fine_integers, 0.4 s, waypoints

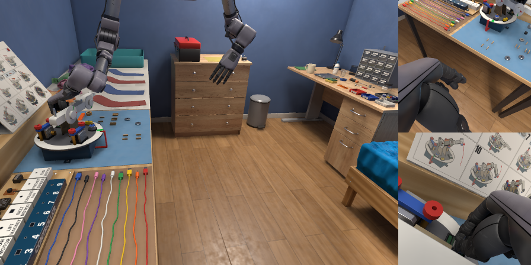R 325 -502 109, 1 -5 -100, -36 -93 4, 0, tips 15 40 125, 21 52 126, 5 50 125, -11 40 66, -27 38 59. L 180 210 269, -53 -26 -81, -77 55 32, 96, tips 15 12 123, 26 -105 124, 5 -106 125, -16 -106 122, -40 -102 103. Base. Camera 1364 -141 568, -86 20 -46, 20 98 5
32520,-50198,10932,30456,-5670,301,0,1462,4006,12469,2085,5216,12553,500,4997,12501,-1133,4030,6593,-2702,3750,5941,18030,21040,26856,12496,-21787,-475,9600,1504,1199,12309,2592,-10543,12443,500,-10620,12530,-1612,-10634,12168,-3973,-10203,10318,0,0,0

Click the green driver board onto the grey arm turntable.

32253,-50097,10315,30494,-5610,101,0,1596,4662,12237,2097,5036,12477,500,4698,12403,-1135,4034,6306,-2702,3750,5741,17986,21071,26852,12552,-21748,-474,9600,1500,1194,12310,2592,-10540,12445,500,-10616,12531,-1612,-10633,12168,-3972,-10201,10319,-52,-29,7
